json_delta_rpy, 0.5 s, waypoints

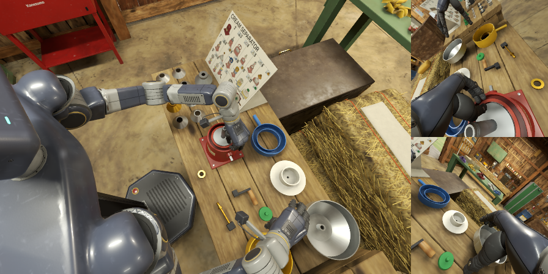R 423 -401 215, 25 0 -97, 97 0 25, 96, tips 15 -12 123, 21 106 124, 4 106 125, -13 107 122, -28 104 102. L 475 -103 156, -1 11 -99, 0 99 11, 7, tips 16 -35 124, 24 -57 125, 7 -56 125, -10 -41 59, -22 -40 54. Base. Camera 229 -263 864, 23 32 -92, 80 -60 -1

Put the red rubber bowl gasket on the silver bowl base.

{"right": {"position": {"x": 0.1, "y": 0.0, "z": 0.0}}, "left": {"position": {"x": -0.1, "y": -0.2, "z": 8.3}, "grip": 0.13, "thumb": {"thumb_x": 0.1, "thumb_y": 2.0, "thumb_z": 0.1}, "index": {"index_x": 0.1, "index_y": -3.1, "index_z": 0.2}, "middle": {"middle_x": 0.0, "middle_y": -4.7, "middle_z": 0.0}, "ring": {"ring_x": 0.0, "ring_y": 0.0, "ring_z": 3.5}, "little": {"little_x": 0.0, "little_y": 0.0, "little_z": 2.5}}}
